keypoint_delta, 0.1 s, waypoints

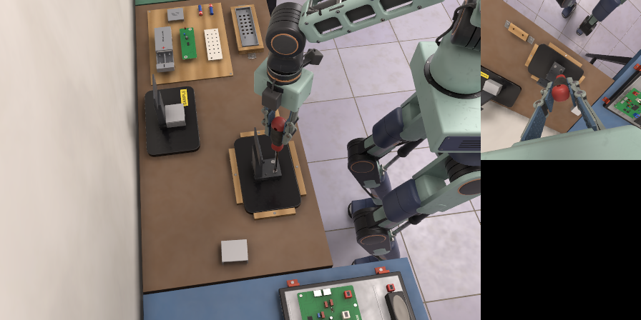R 66 809 573, 0 100 -1, 83 0 -56, 31. Base. Camera 1809, -2 85 52, 100 2 0

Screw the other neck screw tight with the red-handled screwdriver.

R499502498535500492471500514 B499500500
